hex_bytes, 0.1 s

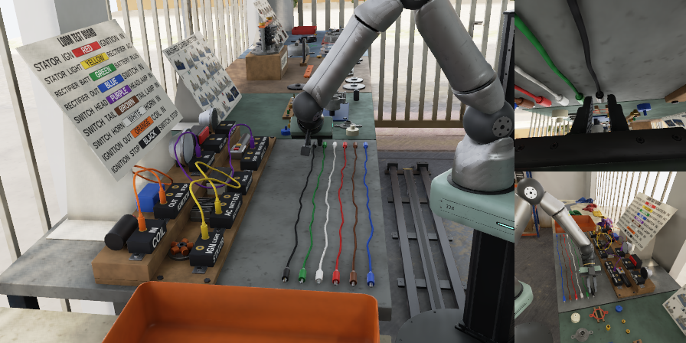R 137 506 1413, 14 67 73, -98 0 18, 20. Base. Camera 527, -2 39 92, 100 5 0

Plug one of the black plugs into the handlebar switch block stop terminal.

802800821800800800D13800800800
